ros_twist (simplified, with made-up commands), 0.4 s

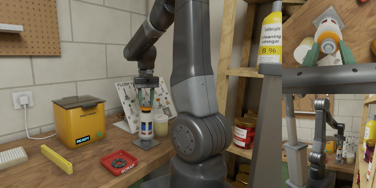R 435 -26 205, 0 0 -100, 22 98 -1, 41. Base. Camera -262 316 417, 89 -40 -21, -41 -91 0

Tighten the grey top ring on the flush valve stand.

twist: {linear: {x: 0.000, y: -0.002, z: 0.001}, angular: {x: 0.01, y: 0.00, z: 0.16}}
gripper: {position: 0.041}
cmd_vel: {linear: {x: 0.000, y: 0.000}, angular: {z: 0.000}}
